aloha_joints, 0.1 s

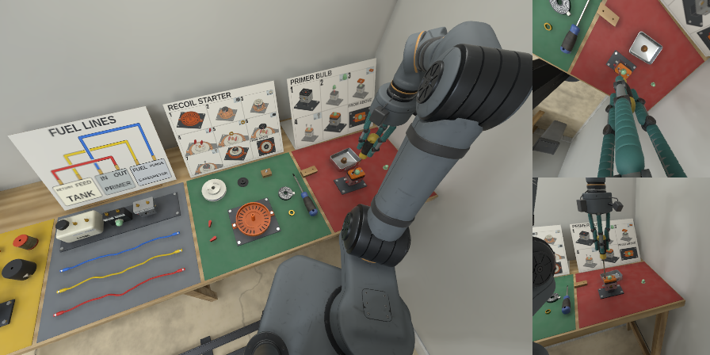R joints -11 10 14 101 -22 77 -139, 543 33 238, 0 0 -100, 88 47 0, 31. Torso joints 832. Camera 5 191 772, 51 18 -84, 33 -94 0
[-0.184, 0.172, 0.246, 1.758, -0.378, 1.348, -2.431, 0.24, 0.832]

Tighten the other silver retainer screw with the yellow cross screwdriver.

[-0.218, 0.220, 0.257, 1.756, -0.373, 1.337, -2.189, 0.12, 0.831]
